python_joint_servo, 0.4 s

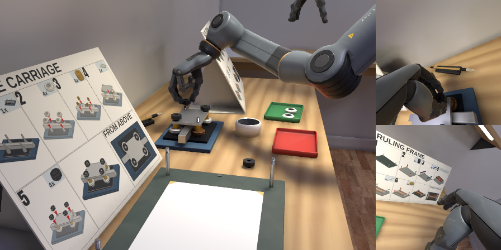R joints 38 53 -33 133 40 -98 62, 529 -145 293, 0 0 -100, 100 0 0, 96, tips 17 -13 122, 29 106 123, 6 107 125, -18 107 121. L joints 25 29 -20 85 -1 -90 74, 633 355 96, -1 1 -100, -58 -81 -1, 19, tips 17 -30 123, 25 -65 124, 6 -66 124, -13 -42 57. Torso joints 703. Camera -95 1139 395, 64 -69 -34, -74 -68 0
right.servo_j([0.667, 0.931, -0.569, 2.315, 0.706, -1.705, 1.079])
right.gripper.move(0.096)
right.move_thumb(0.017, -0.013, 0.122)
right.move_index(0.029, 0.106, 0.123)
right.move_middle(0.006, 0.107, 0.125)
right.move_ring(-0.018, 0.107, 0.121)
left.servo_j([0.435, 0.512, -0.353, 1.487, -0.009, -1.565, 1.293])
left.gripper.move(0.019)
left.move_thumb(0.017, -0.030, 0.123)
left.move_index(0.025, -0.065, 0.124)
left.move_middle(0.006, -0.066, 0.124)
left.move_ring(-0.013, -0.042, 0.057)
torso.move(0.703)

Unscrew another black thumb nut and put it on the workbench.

right.servo_j([0.665, 0.931, -0.569, 2.315, 0.706, -1.704, 1.079])
left.servo_j([0.122, 0.736, -0.221, 1.871, 0.257, -1.357, 0.880])
left.gripper.move(0.005)
left.move_thumb(0.018, -0.038, 0.121)
left.move_index(0.025, -0.061, 0.123)
left.move_middle(0.006, -0.058, 0.122)
left.move_ring(-0.013, -0.043, 0.056)
